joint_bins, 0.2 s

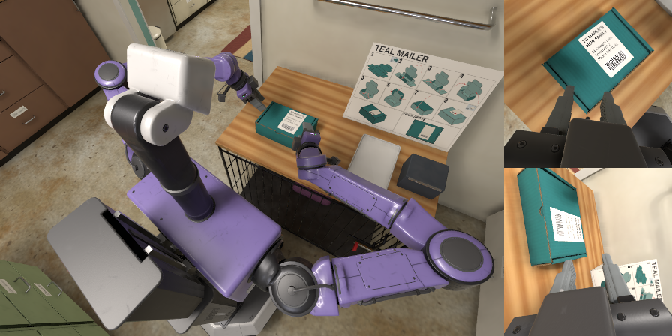R joints 111 47 71 136 -138 -55 22, 488 -2 173, 74 55 -38, 42 7 91, 40. L joints 147 64 40 117 -52 -59 13, 518 218 161, 40 -38 -83, -69 -72 0, 40. Torso joints 497. Base. Camera -5 -237 798, 37 39 -85, 65 -76 -7

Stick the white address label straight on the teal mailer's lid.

128 128 128 128 128 128 128 109 129 129 127 128 128 127 128 109 128 128 128 128
